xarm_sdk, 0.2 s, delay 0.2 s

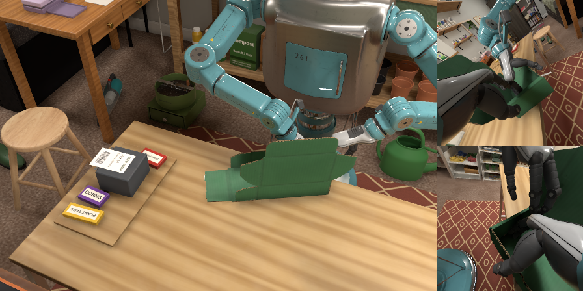R 411 67 750, -49 0 -87, 49 82 -28, 76, tips 15 2 124, 21 92 125, 4 92 125. L 441 157 811, 8 -15 -99, -48 86 -17, 55, tips 16 -30 123, 19 -97 127, 4 -103 126. Base. Camera 1398 247 1728, -66 -32 -68, -42 91 -2
right.set_servo_cartesian([411.5, 67.2, 750.0, -162.1, -24.0, 141.6])
right.set_gripper_position(670)
right.move_thumb(15.0, 1.5, 124.0)
right.move_index(21.0, 92.3, 125.2)
right.move_middle(3.9, 92.1, 124.9)
left.set_servo_cartesian([441.2, 156.6, 811.0, -170.1, 0.0, -150.8])
left.set_gripper_position(484)
left.move_thumb(15.6, -30.2, 123.3)
left.move_index(19.3, -96.5, 126.7)
left.move_middle(4.1, -103.1, 125.6)
base.move(0.0, 0.0, 0.0)

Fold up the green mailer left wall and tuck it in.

right.set_servo_cartesian([410.1, 64.6, 742.2, -160.0, -23.8, 140.6])
right.set_gripper_position(693)
right.move_thumb(15.0, 2.4, 123.7)
right.move_index(21.8, 92.8, 125.6)
right.move_middle(0.9, 97.1, 126.9)
left.set_servo_cartesian([445.2, 148.5, 808.3, -164.9, 0.0, -151.3])
left.set_gripper_position(454)
left.move_thumb(15.5, -27.6, 124.3)
left.move_index(21.5, -91.3, 125.1)
left.move_middle(4.2, -95.2, 125.4)
base.move(0.0, -0.1, 0.0)
